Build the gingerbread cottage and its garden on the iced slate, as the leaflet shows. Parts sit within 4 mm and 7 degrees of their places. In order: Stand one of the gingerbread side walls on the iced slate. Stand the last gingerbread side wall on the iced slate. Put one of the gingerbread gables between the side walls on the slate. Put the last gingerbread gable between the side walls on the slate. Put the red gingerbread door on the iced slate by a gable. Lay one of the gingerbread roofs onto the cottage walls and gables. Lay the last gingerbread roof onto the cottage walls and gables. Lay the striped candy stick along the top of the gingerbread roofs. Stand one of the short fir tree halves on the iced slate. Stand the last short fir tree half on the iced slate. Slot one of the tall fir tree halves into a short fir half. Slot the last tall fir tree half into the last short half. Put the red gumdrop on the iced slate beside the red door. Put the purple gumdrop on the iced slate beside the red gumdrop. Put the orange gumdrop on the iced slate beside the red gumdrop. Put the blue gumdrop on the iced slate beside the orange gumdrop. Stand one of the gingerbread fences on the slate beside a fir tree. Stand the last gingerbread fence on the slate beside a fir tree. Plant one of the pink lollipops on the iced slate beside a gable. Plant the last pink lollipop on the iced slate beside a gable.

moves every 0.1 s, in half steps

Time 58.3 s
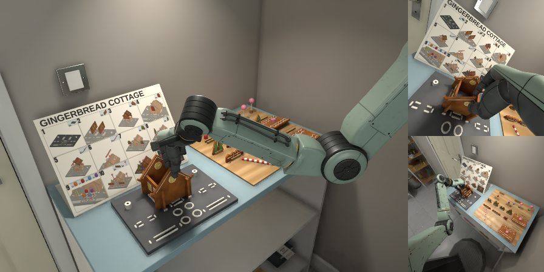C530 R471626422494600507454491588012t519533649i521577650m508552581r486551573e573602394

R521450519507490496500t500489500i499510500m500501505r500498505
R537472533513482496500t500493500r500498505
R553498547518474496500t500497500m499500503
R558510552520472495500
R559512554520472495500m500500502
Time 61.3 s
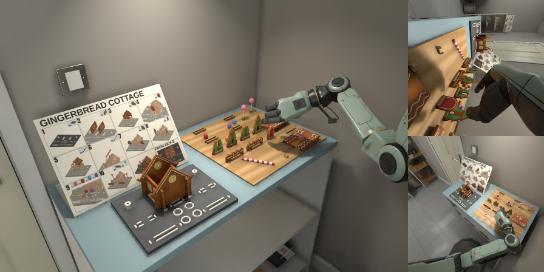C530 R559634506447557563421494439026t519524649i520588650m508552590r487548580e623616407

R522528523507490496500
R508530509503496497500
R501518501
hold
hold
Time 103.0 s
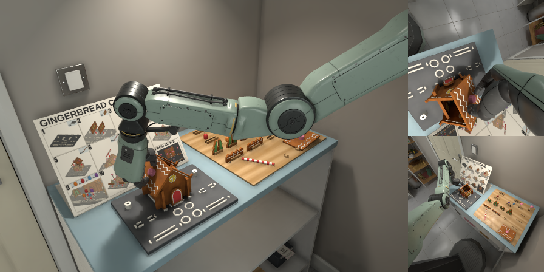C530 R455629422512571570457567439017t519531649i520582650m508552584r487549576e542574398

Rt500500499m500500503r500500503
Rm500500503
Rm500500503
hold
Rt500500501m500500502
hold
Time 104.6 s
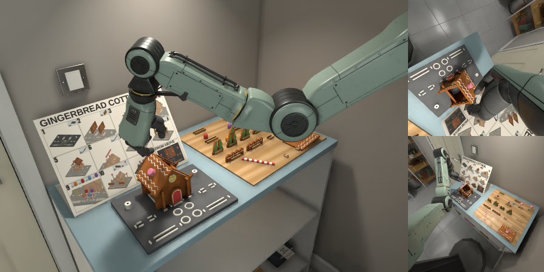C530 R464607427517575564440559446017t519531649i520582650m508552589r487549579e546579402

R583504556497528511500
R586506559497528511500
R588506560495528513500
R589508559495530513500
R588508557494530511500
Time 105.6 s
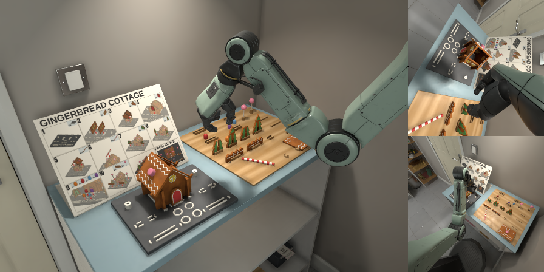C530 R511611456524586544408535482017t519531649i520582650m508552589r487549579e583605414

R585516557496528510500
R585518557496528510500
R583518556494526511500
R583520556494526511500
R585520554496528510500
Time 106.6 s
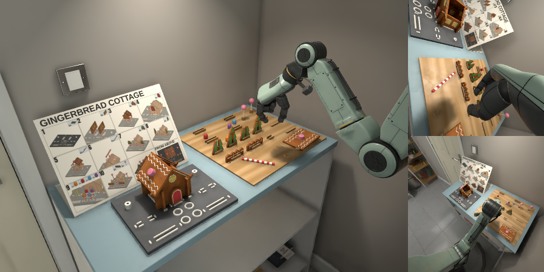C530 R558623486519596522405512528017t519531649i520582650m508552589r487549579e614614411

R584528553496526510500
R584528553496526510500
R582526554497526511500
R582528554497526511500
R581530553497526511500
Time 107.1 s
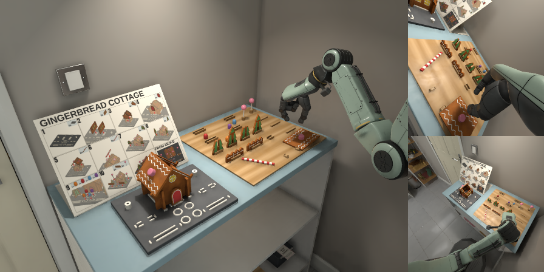C530 R581631500512598514414503550017t519531649i520582650m508552589r487549579e621615409

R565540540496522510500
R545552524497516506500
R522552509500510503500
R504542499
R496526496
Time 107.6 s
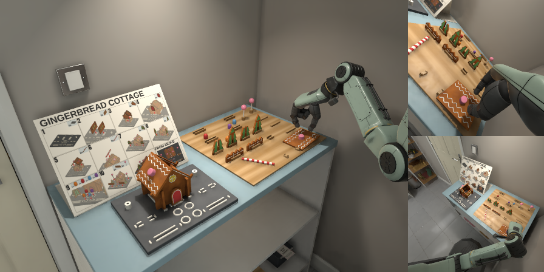C530 R591643506507599510421500561017t519531649i520582650m508552589r487549579e623616406

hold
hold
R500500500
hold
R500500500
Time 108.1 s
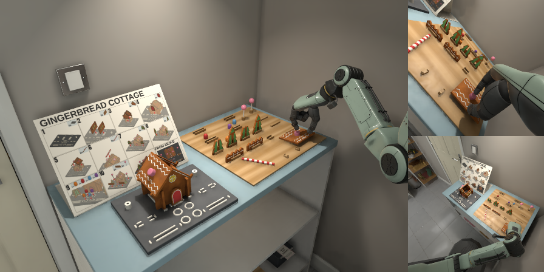C530 R591644505507599510421500561017t519531649i520582650m508552589r487549579e623616405

R500498503500506500500
R501498504499512501500
R501496504500516503500
R500494506498522504500
R500494508498528504500
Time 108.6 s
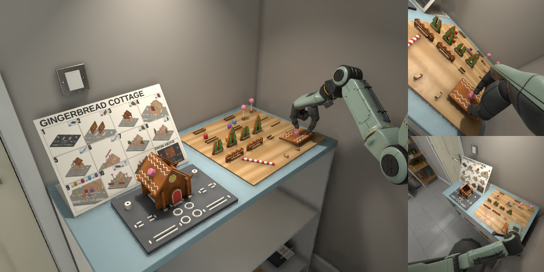C530 R591644506507599508429499571017t519531649i520582650m508552589r487549579e623616404

R501494510498530504500
R501494510498532504500
R501494510500534506500
R501494510500534506500
R501492510498532504500
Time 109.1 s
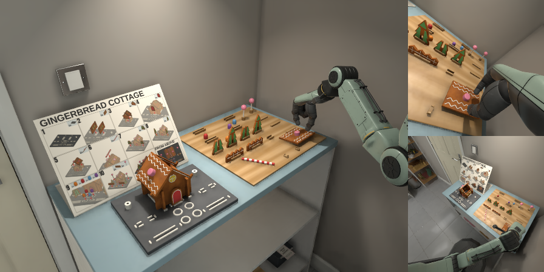C530 R591642509504600505455497589017t519531649i520582650m508552589r487549579e623616403

R501492510498532504500
R500494511498532504500
R500498508498530504500
R498504507498526504500
R496514504500518503500
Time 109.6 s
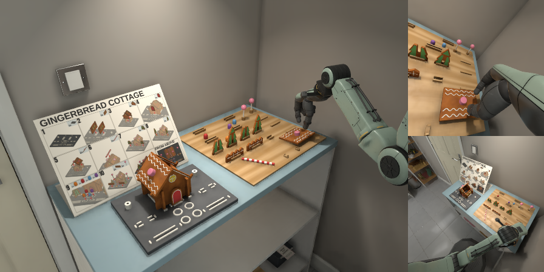C530 R591641512500600503482497598017t519531649i520582650m508552589r487549579e622616404

R493522501501510501500
R494520500500504500500
hold
hold
R500486500501506499500
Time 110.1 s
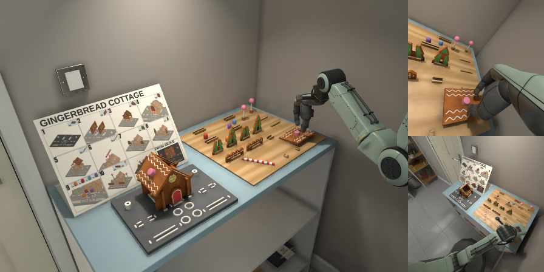C530 R590645512500600503487497599017t519531649i520582650m508552589r487549579e622616403

R500476497504512496500
R500478494509518495500
R502488490509522492500
R500498492510524490500
R499506496510522490500
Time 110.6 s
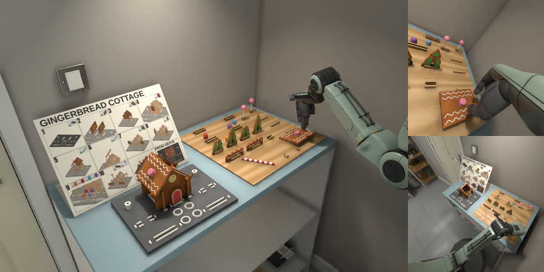C530 R591641511507599509504490599017t519531649i520582650m508552589r487549579e622616401

R496518498507516493500
R493526498503510497500
R496518498501504499500
hold
R500500500
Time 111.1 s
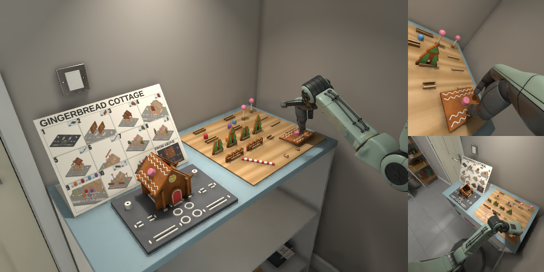C530 R590645510511599512512486598017t519531649i520582650m508552589r487549579e622616400

hold
R500498500
R501486501497500500500
R503476503493500501500
R503480506486500502500
R504490507480502502500
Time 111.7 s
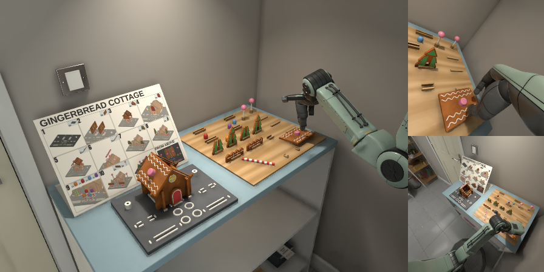C530 R590641511510599507512492599017t519531649i520582650m508552589r487549579e620616404

R503502509477502502500
R501510507480502502500
R498518504487502501500
R496524501
R494516500
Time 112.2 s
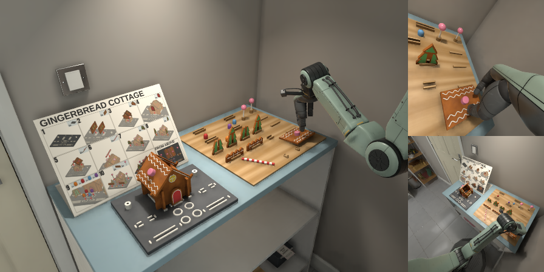C530 R590645512508599492514506599017t519531649i520582650m508552589r487549579e617615411

hold
R500500500
hold
R500502500
R496510501
R492520500
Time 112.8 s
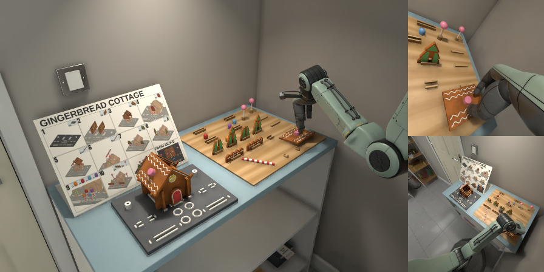C530 R589647512508599493514506599017t519531649i520582650m508552589r487549579e617615411

R489524500
R490522501
R494514500
hold
hold
hold
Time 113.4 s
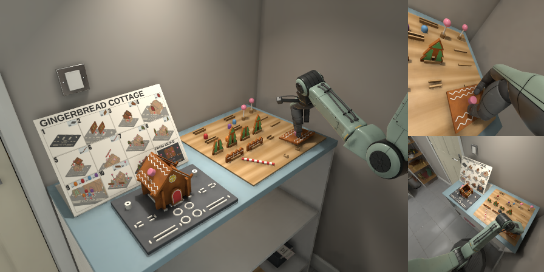C530 R587650512508599493514506599017t519531649i520582650m508552589r487549579e617615410

Rt501505500i501496500
Rt501506500i501495500
Rt501506500
R500502500t500506499i500495500
Rt500506499i500495500
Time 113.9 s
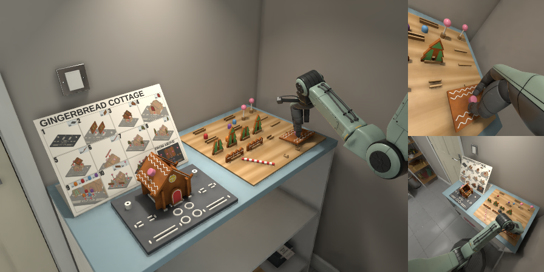C530 R587650512508599493514506599008t519537649i521576650m508552589r487549579e617615410

Rt500501500i500495500
Rt500501500i500499500
Rt501506498i501495498m500500499r500500499
Rt502512497i502490497m500500496r500500496
Rt502515496i502487496
Rm500500496r500500496
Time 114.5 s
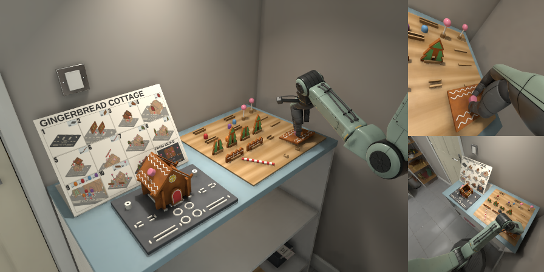C530 R587650512508599493514506599005t519538649i521573650m508552586r487549576e617615410

Rt502514496i502487496m500500496r500500497
Rm500500496r500500497
Rm500500496r500501497
Rm500500496r500501497
R499490501
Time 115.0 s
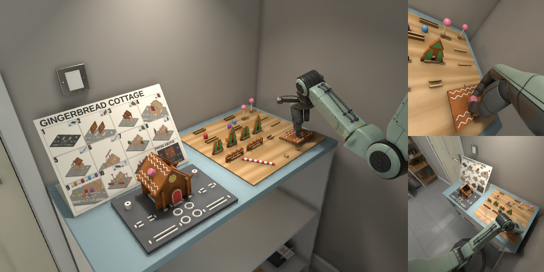C530 R587650512508599492514506599005t520539648i521573650m508553580r487550571e617615410

R497472500500498500500m500500497r500501497
R485462490501492504500m500501497
R463468472501486510500
R444476459501478516500m500501498r500501498
R432480452501474518500
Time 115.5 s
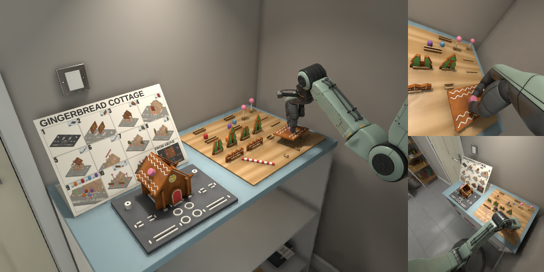C530 R578642505501600495501505600006t520539648i522573650m508554576r487551568e618615408

R426482449501472521500
R425484450501470521500
R426484449502470523500
R425484447502472523500
R425484447499472523500
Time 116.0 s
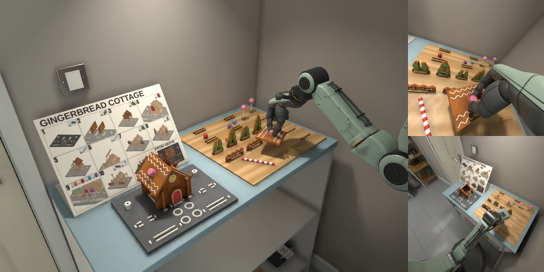C530 R556638491483598495473501596006t520539648i522573650m508554576r487551567e621616400

R423484449499470523500
R425486450501470524500
R425486450502470523500
R423484449502470523500
R423484449499470523500
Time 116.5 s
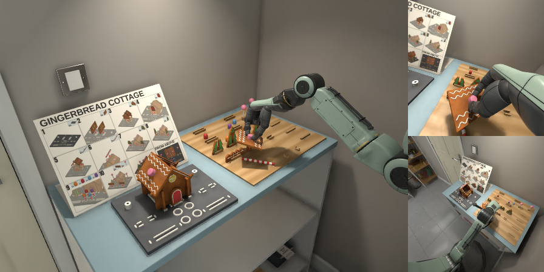C530 R534633477467594489448491585006t520539648i522573650m508554576r487551567e622616397

R425484450499472523500
R423484451501472524500
R423484451501470524500
R425486450501470524500
R423486451502470523500
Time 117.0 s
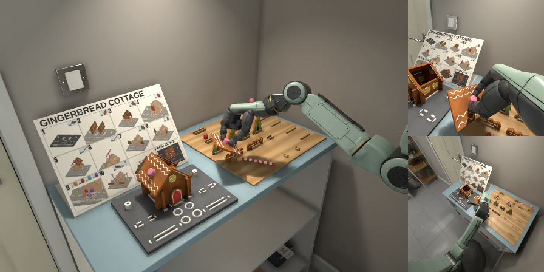C530 R513629463453586479429477567006t520539648i522573650m508554576r487551567e620616399

R422486450501470521500
R423484451499472523500
R423484451501472524500
R423486451502472523500
R422486453501472521500
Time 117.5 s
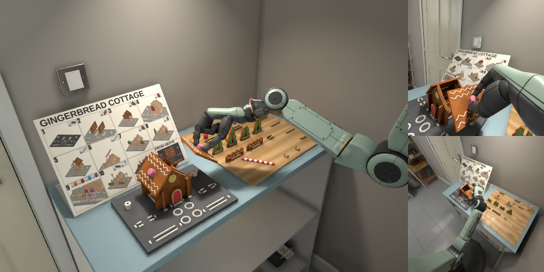C530 R491625449444576467420461546006t520539648i522573650m508554576r487551567e613615404

R428486456499474520500
R436492462501476518500
R450502470500482514500
R467516479500490508500
R482518487
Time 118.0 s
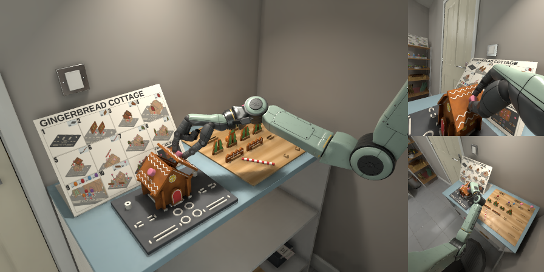C530 R477625440442570458418452531006t520539648i522573650m508554576r487551567e604613409

R494510494
hold
hold
R500502500
R499504501499500499500
R497504500
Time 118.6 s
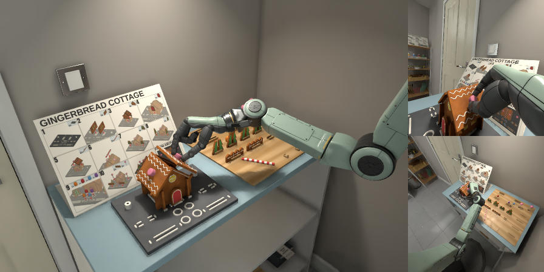C530 R476626440442570457418452532006t520539648i522573650m508554576r487551567e604613409

R496504498
R494506494
R494508494
R494508494500498500500
R496506496
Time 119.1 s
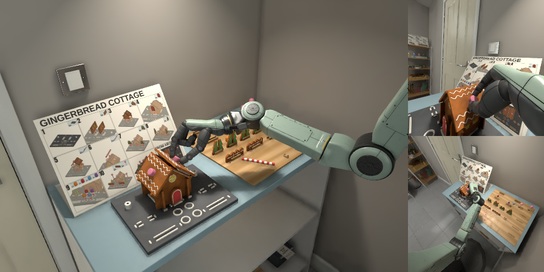C530 R475628439443570457418452532006t520539648i522573650m508554576r487551567e603613409

R497504497
R499504499
hold
R500502500
hold
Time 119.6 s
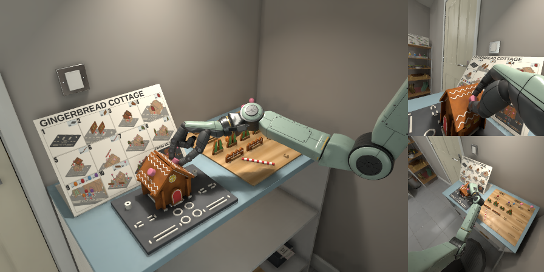C530 R474629438443570457418452531006t520539648i522573650m508554576r487551567e603613409

R500502500
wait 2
Rt502511497i501490497
Rt500504499i500497499
Rt500499500i500501500
hold
Rt500499500i500501500
Rt500499500
Rt501497500i500503500
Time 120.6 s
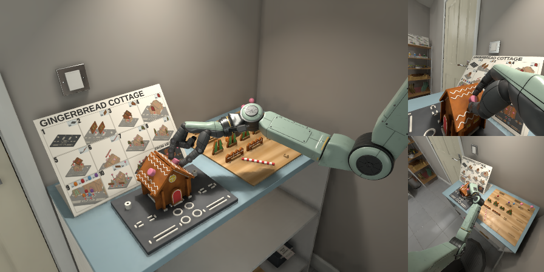C530 R474630438443570457418452531009t519536649i521575650m508554576r487551567e603613409

Rt500494500i499505500m500499503r500499504
Rt500494500m500500505r500498506
Rt500495500m500499509r500499506
Rt500497500m500499508r500499507
Rm500501505r500499506
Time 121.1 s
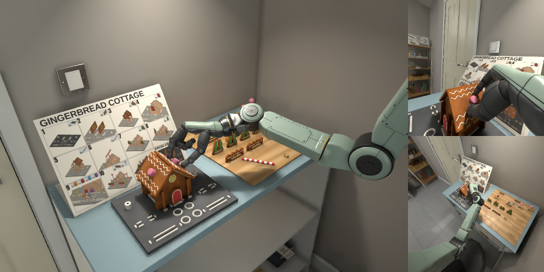C530 R474630438443570457418452531017t519530648i520580650m508552585r487549575e603613409

Rt501500500m500500503r500499505
Rt500501500m499500503r500499503
Rt500502500m499500502
Rm500500502r500500501
R501498501m500500502
R506490506t500501500
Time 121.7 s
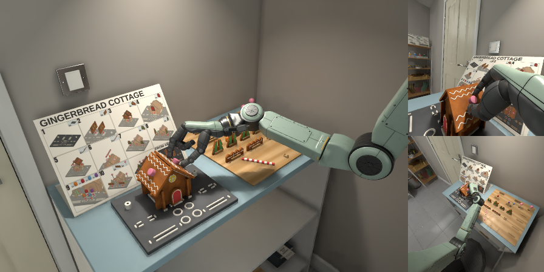C530 R475629438443570457418452531016t520532648i520580650m508552589r487548580e603613409

R510482507
R508478506
R506480503
R503488503
hold
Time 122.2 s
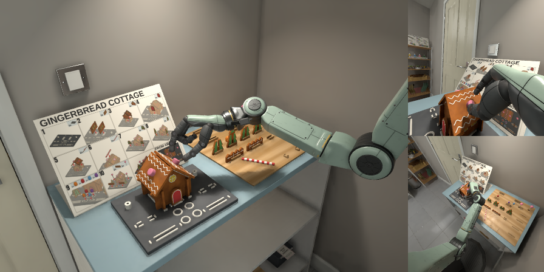C530 R476625440443570457418452531015t520532648i520580650m508552590r487548580e603613409

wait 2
Rt500498500i500502500
Rt500489502i499513502
Rt499474503i498529502
Rt500466501i499534500
Rt500466497i500530496
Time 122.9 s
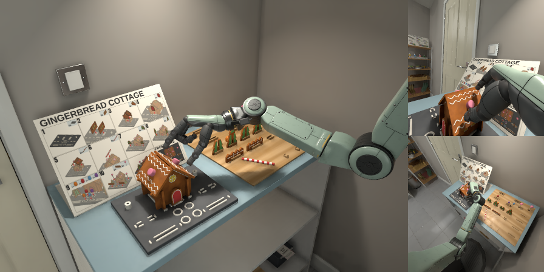C530 R476625440443570457418452531053t519508652i519608652m508553590r487548580e603613409

Ri501517496
hold
hold
hold
R507502504501498499500t500507501i500497501
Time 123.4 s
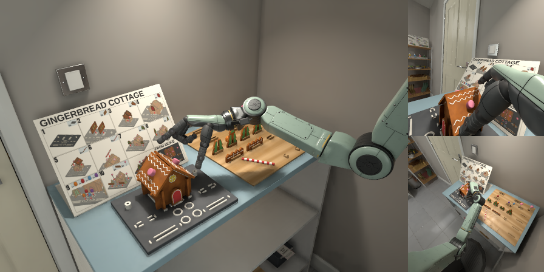C530 R476625440443570457418452531082t519487647i520625649m508553590r487548580e603613409

R517504509506494497500t500511501i500493501
R524506513507492496500t500513501i500490501
R526508516509488495500t500511500i500490500
R531510521511486495500t500511500i500490500
R535512522513484493500t500510499i500490500
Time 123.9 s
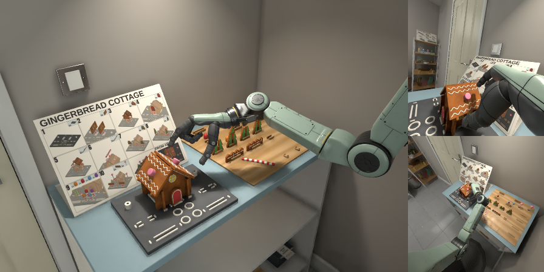C530 R483627443449575458414453520058t519504649i520611650m508553590r487548580e603613412

R539514524514484492500t500510495i500489498
R542514524516482490500t501511487i500489492
R543514525516482490500t502511482i501490486
R543514525516482490500t501506487i502491483
R543514525516482490500t501505492i502492489
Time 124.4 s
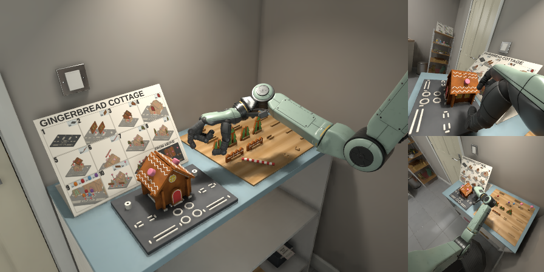C530 R495632450462584462409459500032t521522632i521592636m508553590r487548580e603612416

R542514527516482490500t501507497i502491495
R542514527516482490500t501510498i501490499
R543514525516480490500t500509499i501490499
R543514525516482490500i500495500
R543514525516482490500t500504500i500495500
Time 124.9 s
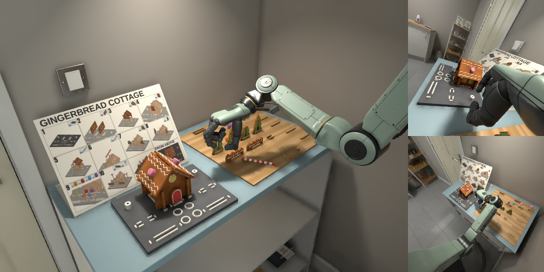C530 R508636457475592470408468478014t522533628i523579630m508553590r487548580e603610421

R543516525516482490500t500498500i500499500
R542516524514482492500t501498499i501496498m500500498r500500498
R542514524516482490500t500499500i500499500m501500500r500500499
R543514525516482490500t500504500m500500501r500500501
R545514524516482490500m500500501r500500501
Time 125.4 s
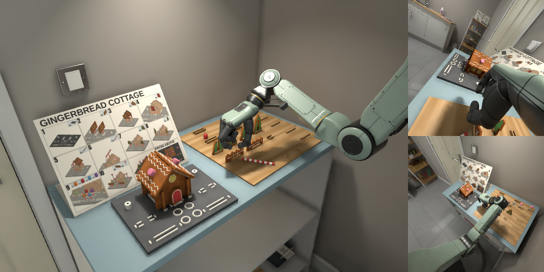C530 R520640465486597481411479459012t522533628i524576630m508552589r487548579e603609425

R543516522516482490500t500501500
R542516524516482490500t501502499i501496498m500500498r500500499
R542516524516482490500t500500501i500499500m499500500r500499500
R540514522514484492500t500501500i500499500m500500501r500500501
R535512519512486492500t500503499i500498499m500500499r500500499
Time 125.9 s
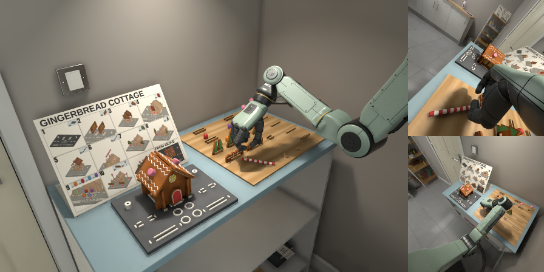C530 R532645471495600493418492444008t522536629i524574630m508552589r487548579e603609427

R529518513510488493500t500501500i500501500m500500501r500501500
R524524508509490495500
R517526500m500500501r500500501
R509522497
R503512497
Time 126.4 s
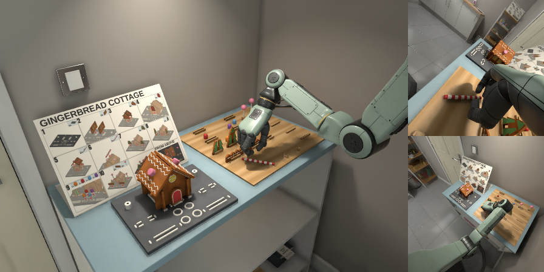C530 R539651473500600499422499437008t522537629i524575630m508552590r487548580e605609426

R500504497
hold
R500500500
R501502499
R504516493501500499500
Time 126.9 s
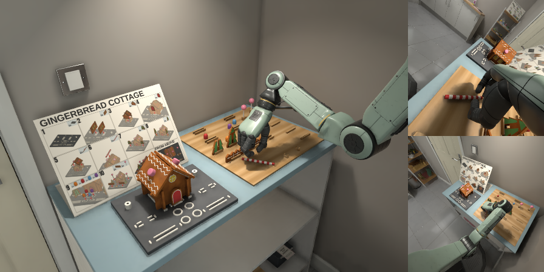C530 R539652473500600500422500437008t522537629i524575630m508552590r487548580e605610425

R507530487
R509534486
R509530489
R507518493
hold
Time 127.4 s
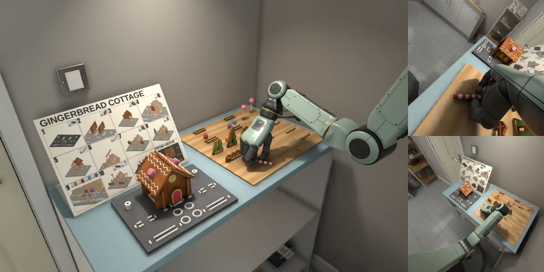C530 R541659470500600500422500437008t522537629i524575630m508552590r487548580e607611422

R500500500
hold
Rt500502500i500499500
Rt500505500i500496501
Rt500505500
Ri501495500
Rt500502500i501495500
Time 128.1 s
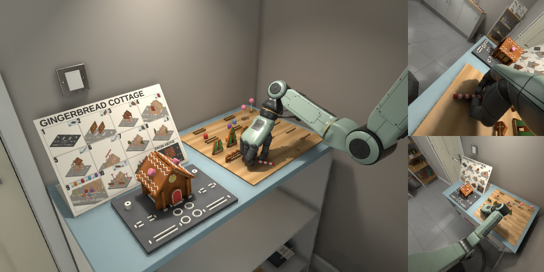C530 R541659470500600500422500437001t522542629i524571631m508552590r487548580e607611421

Rt500502500i501495500
Rt500499500i500499500
Rt500501498i500499498m500500498r500500498
Rt500502498i500498498m500499496r500500496
Rt500504498i500496498
